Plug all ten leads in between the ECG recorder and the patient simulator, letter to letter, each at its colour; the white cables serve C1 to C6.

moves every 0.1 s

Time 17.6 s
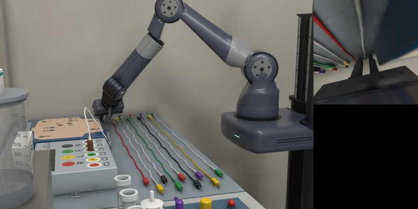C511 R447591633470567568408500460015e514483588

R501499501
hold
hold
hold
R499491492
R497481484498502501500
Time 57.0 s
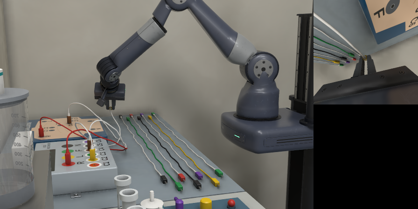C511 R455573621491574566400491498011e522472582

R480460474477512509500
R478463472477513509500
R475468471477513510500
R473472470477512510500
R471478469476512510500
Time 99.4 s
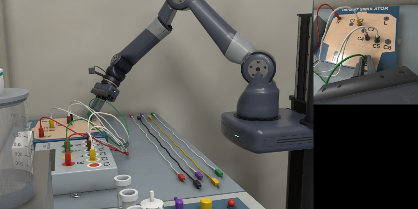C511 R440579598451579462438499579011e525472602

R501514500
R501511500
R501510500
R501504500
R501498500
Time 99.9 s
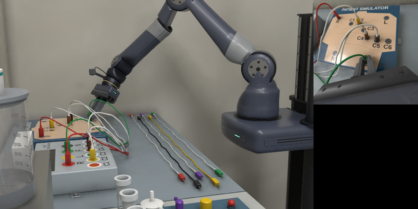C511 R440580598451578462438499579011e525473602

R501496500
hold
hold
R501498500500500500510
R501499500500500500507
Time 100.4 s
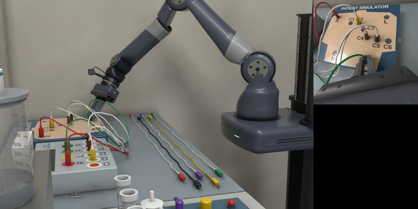C511 R440580598452579463438500579011e525473602

hold
R503498501
R508488505
R513478509501499500500
R517472513507495498500
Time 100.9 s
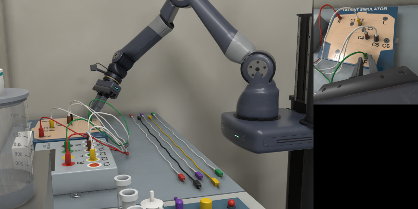C511 R443574600452580463438499578018e529469602

R520472514514491495500
R520475515519489493503
R520479517522488492500
R521484519523488492500
R522489521522487492500
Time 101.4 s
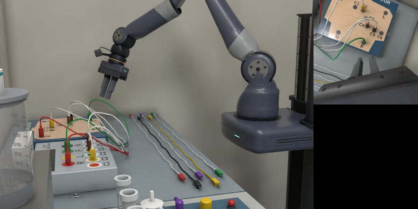C511 R453562609468594486423483561021e539459597

R523494522523487492500
R522499524523487492500
R522504523522487492500
R521507523523488492500
R521510524523488492500
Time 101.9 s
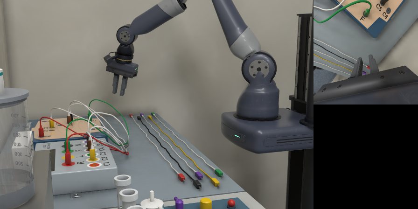C511 R465562622482596521408476531021e543456593

R520513524523487491500
R518515523523487492500
R516516523523487492500
R514517523523488492500
R512519524523488492500
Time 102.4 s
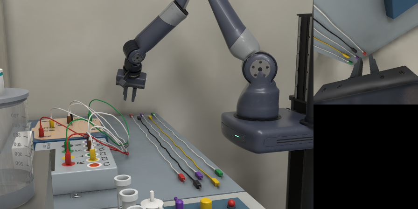C511 R474571635486582556401485498021e538459591

R509521523523487492500
R505522520521487493500
R501522517516491495500
R498518513509495497500
R499511508
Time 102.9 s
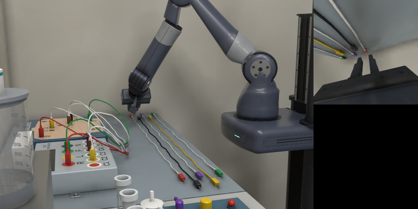C511 R476583645482563576403500477021e525471593

R500503503501499500500
hold
hold
R499504507
R497509515
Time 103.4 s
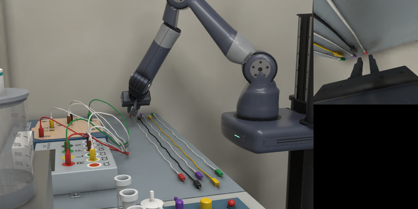C511 R476584646482562576403500476021e524472594

R497513517
R498513515
R498510511
R499507506
R500503502
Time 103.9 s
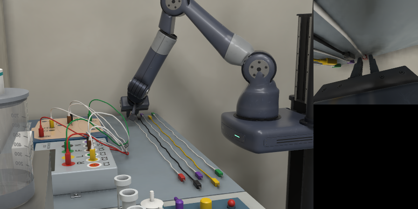C511 R474590653482562576403500477021e520478599

hold
hold
R501500500500500500479
hold
hold
R500499501
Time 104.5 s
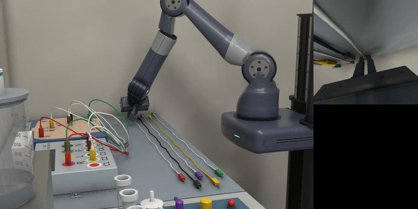C511 R474591653482562576403500477011e520478599

hold
hold
hold
R498490493
R495478486499501500500
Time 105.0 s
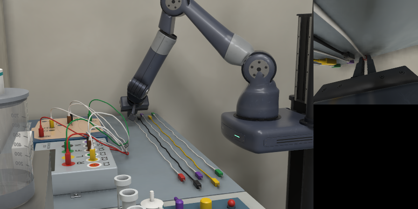C511 R474589653482562576403500477011e521477599

R492468481495503502500
R490461477491506504500
R486456472485509505500
R483455469481511506500
R478458465479511507500
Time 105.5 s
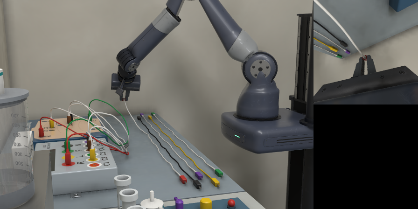C511 R467568639486575564401489491011e533463591

R474462460478512508500
R470467457478513508500
R467473455477513508500
R464481453476513508500
R462487454477513508500
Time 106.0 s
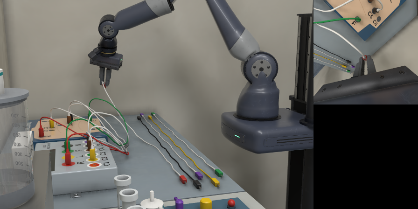C511 R450551615484594531405477522011e535461588

R462491454477513508500
R462494454477513508500
R462496455477513509500
R463497456477513509500
R463498456476514508500
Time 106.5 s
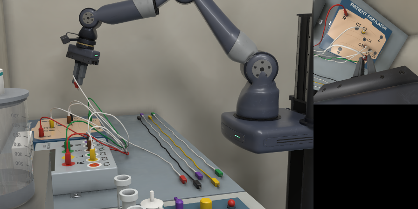C511 R428547590472596495418479553011e526468586

R464499456477514508500
R465506457477514508500
R469515461477513508500
R480530473481511507500
R492543487486509505500
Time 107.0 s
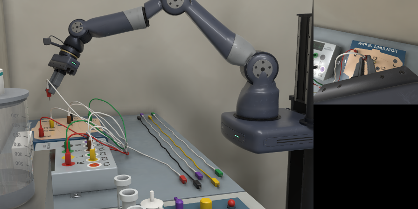C511 R411553568455583466434495575011e518477584

R501544497492505503500
R505540502497502501500
R506531503
R505523503
R503512502
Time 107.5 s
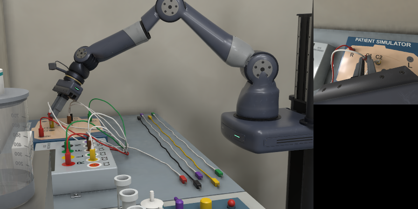C511 R412572567451579462438499578011e514483586

hold
hold
hold
R501503500
R501507500
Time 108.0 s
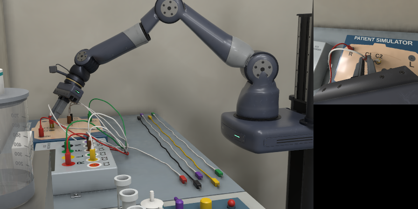C511 R413574568452579462438499578011e514483586

R501509500
R501509501
R501512501
R502514501
R502515500
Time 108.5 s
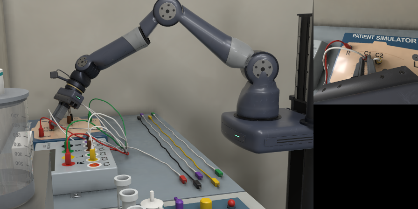C511 R413578568450578462438499578011e512486586

R502516500
hold
R501513500
R501504500
R501498500
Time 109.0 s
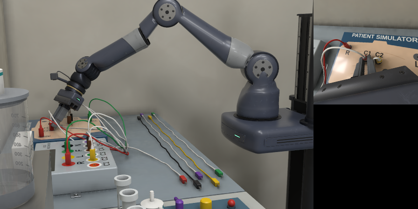C511 R412579568451578462438499578011e512487586

R502496500
hold
hold
R502498500500500500510
R501499500500500500507
hold
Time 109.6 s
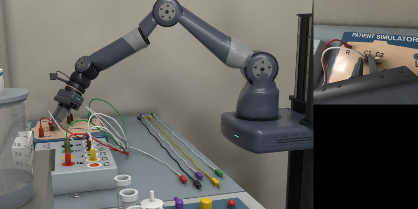C511 R413579567451579463438499579018e512486586

R502497502
R508487506
R514476510499501499500
R522466513498504496500
R530462513497508491503
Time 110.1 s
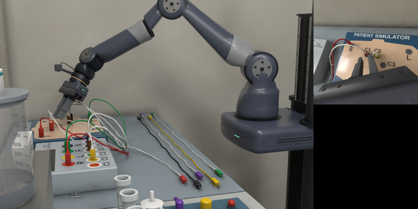C511 R418570571453580463440502580018e518478587

R539464503495513486500
R546472490493516481500
R548481478493518479500
R548490471493518479500
R547496465493518479500
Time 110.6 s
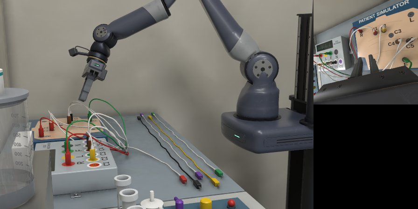C511 R441557565469588465471527592020e533463583

R545500462492518479500
R544502461492518480500
R543502461493518480500
R543502461493517480500
R543503461492517479500
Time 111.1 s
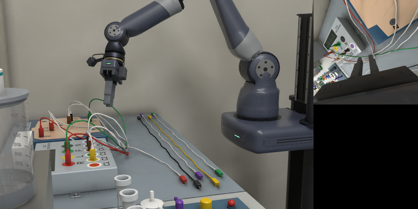C511 R465558543490591459517542589020e541457576

R542502463492518480500
R542502462493518480500
R543503461492518480500
R541504462492517480500
R540506461492517480500
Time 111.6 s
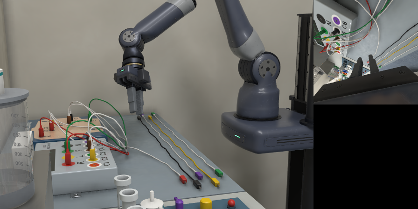C511 R488560522508584447560539570020e545455570

R539509460492518480500
R537514460493518480500
R534518459493518480500
R529522459492518481500
R524526461492517481500
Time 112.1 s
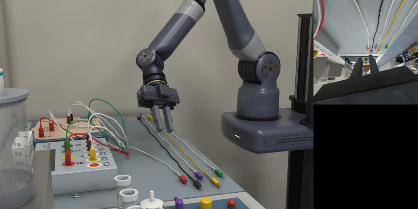C511 R508569499516571432590517540020e543458560

R518529465493515484500
R512528470495511488500
R507524477497507493500
R504520483498503497500
R502511492499501499500
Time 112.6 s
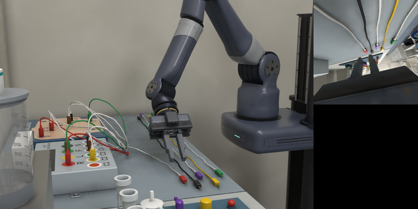C511 R514583484517562424598500522020e535470548

hold
hold
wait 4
R500499502
hold
hold
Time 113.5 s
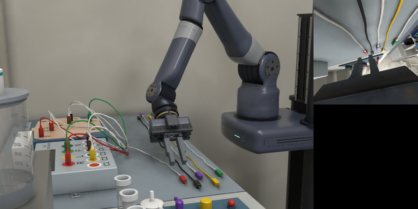C511 R514584484517562423598500522020e534470547

hold
R503504493
R504510486
R504513484
R504513486500499500500
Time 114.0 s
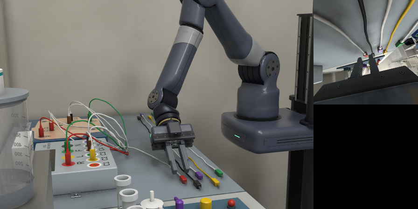C511 R515588478517562423598500522020e533473543

R503510490
R502507494
hold
hold
R501500501500500500479
hold
